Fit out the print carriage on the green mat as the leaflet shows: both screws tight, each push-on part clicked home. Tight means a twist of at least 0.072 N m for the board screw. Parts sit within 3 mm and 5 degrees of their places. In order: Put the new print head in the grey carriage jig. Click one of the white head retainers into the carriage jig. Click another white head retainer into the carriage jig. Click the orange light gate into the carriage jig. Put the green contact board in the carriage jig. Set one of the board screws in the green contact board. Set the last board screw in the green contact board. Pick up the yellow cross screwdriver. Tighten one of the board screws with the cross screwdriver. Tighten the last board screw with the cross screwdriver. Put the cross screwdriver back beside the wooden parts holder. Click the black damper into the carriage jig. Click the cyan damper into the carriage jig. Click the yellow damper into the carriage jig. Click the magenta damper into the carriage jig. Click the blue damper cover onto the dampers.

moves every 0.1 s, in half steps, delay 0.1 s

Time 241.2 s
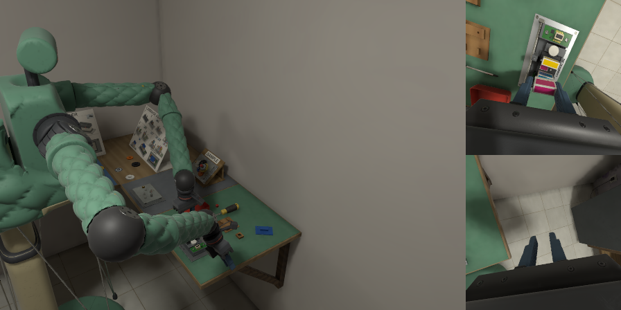C529 R510750491545589493552468421025e442630399 L461765567502600499424501435042e413651670

L498518495
L497502501500502500500
hold
hold
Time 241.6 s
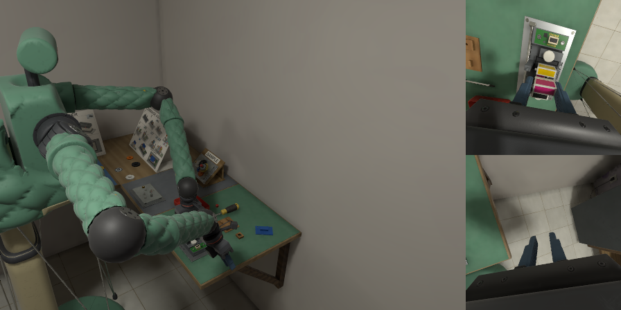C529 R509750491545589493552467421025e442630399 L462770564500600500420500440042e414655666

hold
L495508502503498499500
L494518504e505514485
L495528502e506520483
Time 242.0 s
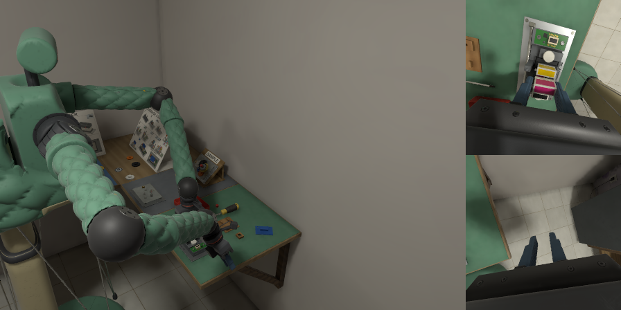C529 R509750491545589493552468421025e442630399 L462770564500600500420500440042e415655665

L497528501
L496520500
hold
hold
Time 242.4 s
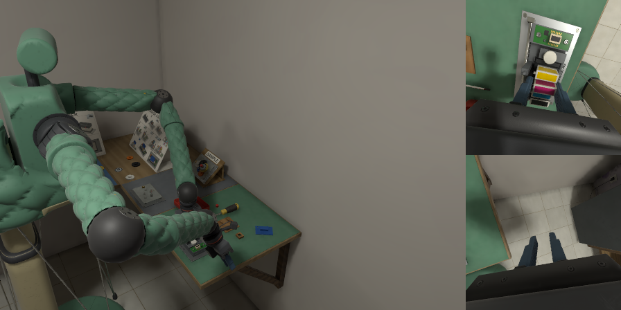C529 R509750491545589493552468421025e441630399 L461776565500600501420501440042e415658664

hold
L497500501
L497502501
L497506501500502500500
L498510499
